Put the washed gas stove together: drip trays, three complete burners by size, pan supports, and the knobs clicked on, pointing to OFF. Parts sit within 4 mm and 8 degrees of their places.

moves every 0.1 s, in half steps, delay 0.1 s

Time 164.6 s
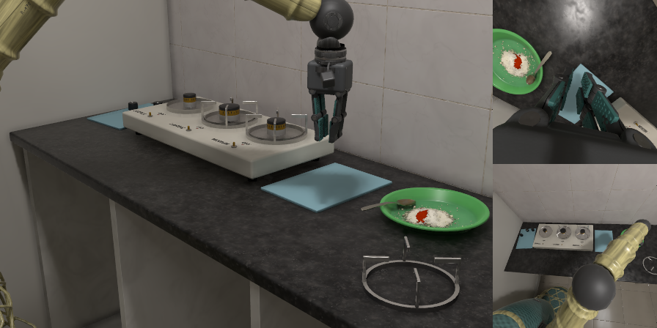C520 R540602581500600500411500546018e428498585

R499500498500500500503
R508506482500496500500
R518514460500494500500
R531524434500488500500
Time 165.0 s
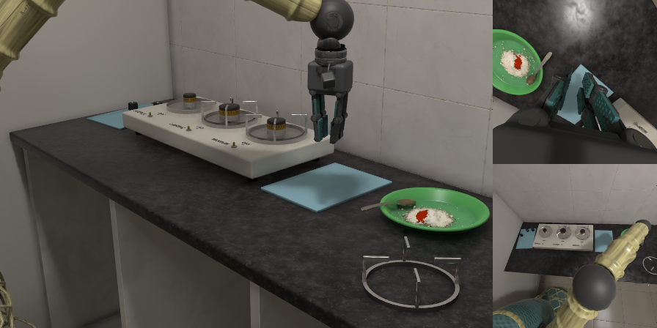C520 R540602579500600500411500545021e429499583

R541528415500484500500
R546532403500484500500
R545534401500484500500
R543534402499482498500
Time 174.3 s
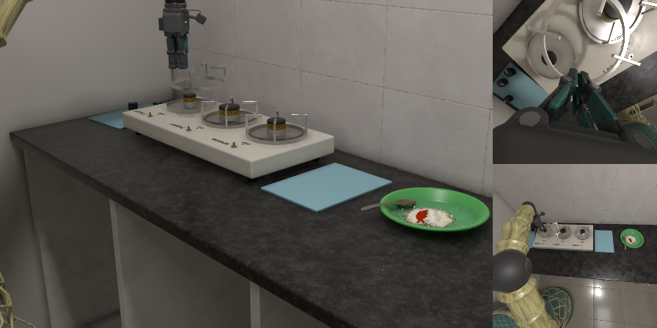C520 R447593735500600499478499402005e395495636

R457548578502484499500e531554542
R469556554502490499500e532550532
R483554526e529536515
R498536504
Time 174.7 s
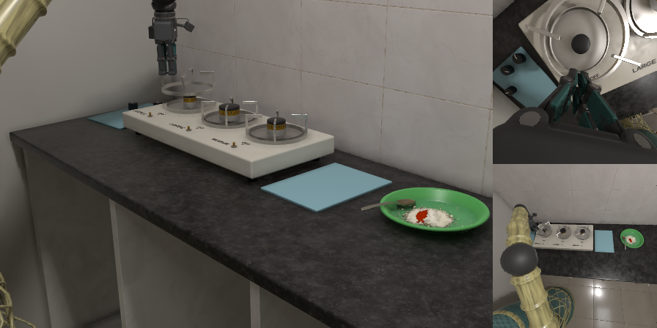C520 R439601751500600499489499401005e402507644

hold
R501500497
hold
hold
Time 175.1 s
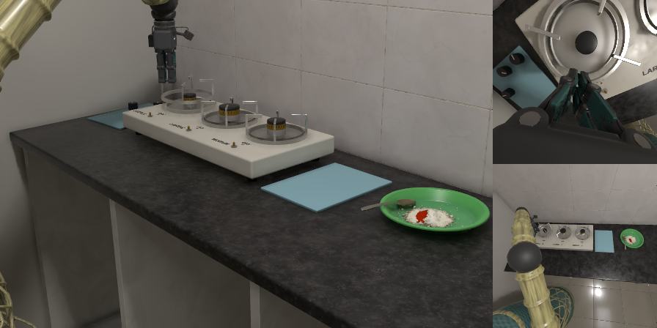C520 R438608753500600500489500401005e404509645

hold
hold
R501498497
hold
hold
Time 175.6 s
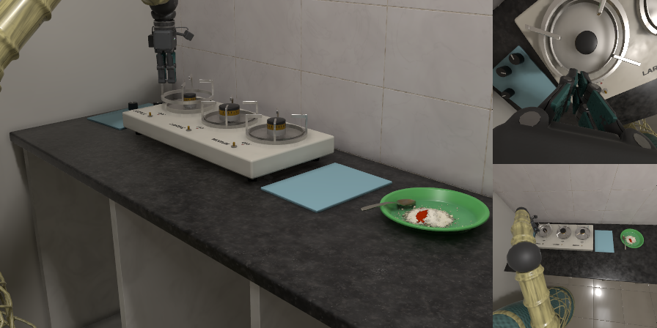C520 R438608753500600500489500401005e404509645

hold
hold
R503508501
R506516503
R505520502
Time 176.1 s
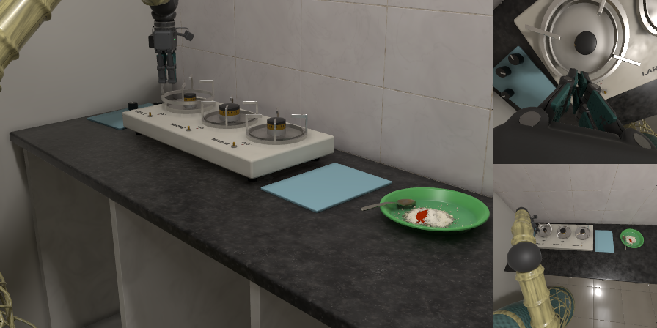C520 R438609752500600500489500401005e405509645

R503518501
R499516498
R497514499
R500514500
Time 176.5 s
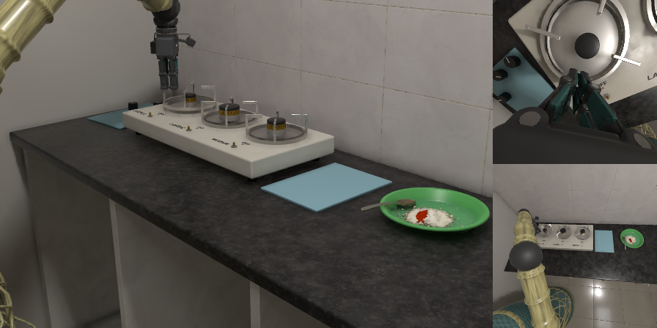C520 R439613753500600500489500401005e406511646

R500512500
hold
hold
hold
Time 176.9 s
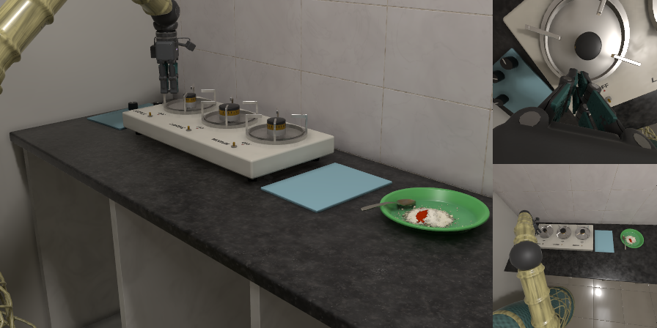C520 R439616753500600500489500401005e405512647

R500502500500500500512
hold
hold
R500500500
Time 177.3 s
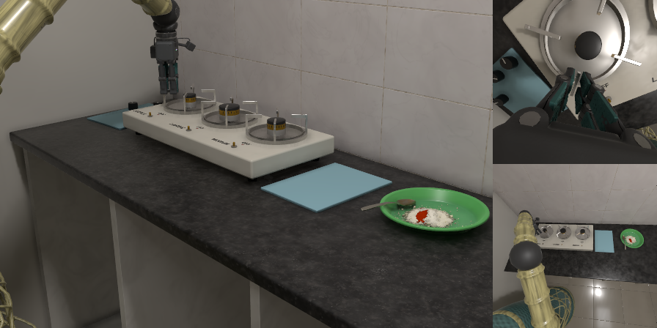C520 R439616753500600500489500401019e406512647

R500496500
R500486500
R500472500
R500450500
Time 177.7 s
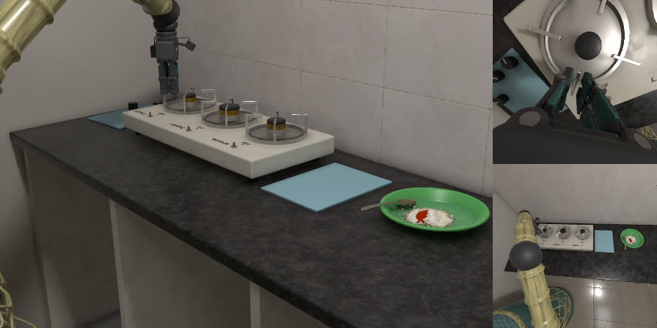C520 R439615753500600500489500401018e405512647

R500434500e496480484
R497442499
R499462498
R501482502
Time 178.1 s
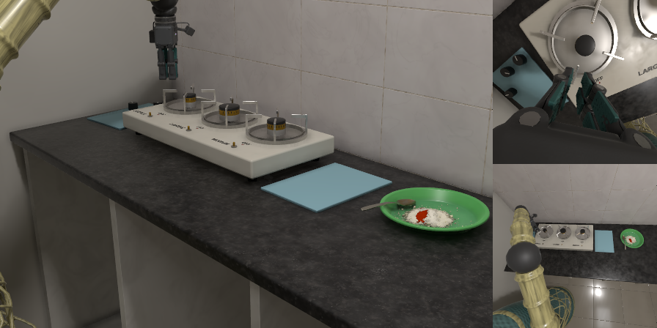C520 R439604753500600500489500401018e404508644

hold
hold
R499500498
B500500501
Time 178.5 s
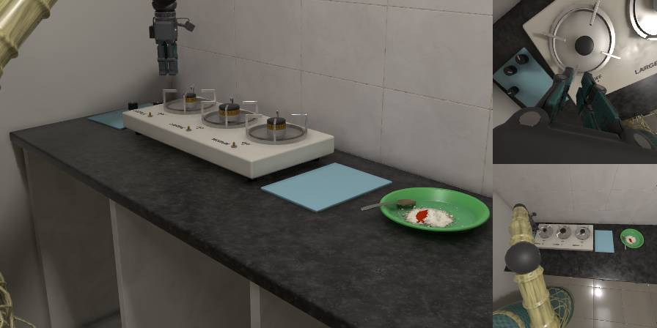C520 R439601753500600500489500401018e404507644

B502500510
B504500527
R498502505 B506500546
B508500558
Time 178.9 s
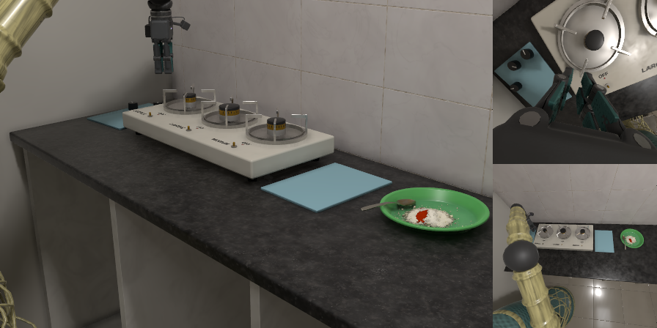C520 R435601757500600500492500400018e403507647

R495500503 B509500562
B508500557
B506500545
B504500526
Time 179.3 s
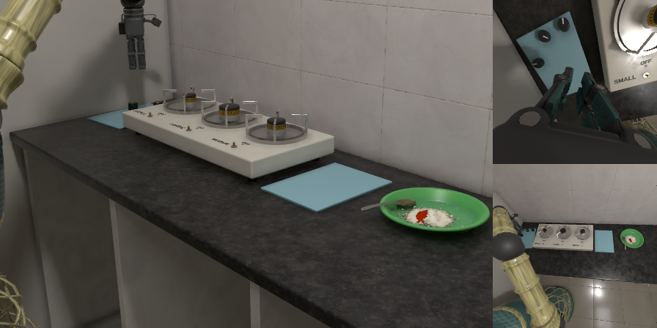C520 R409602782500600500511500401018e398507666

R502498496
R507498496
hold
hold
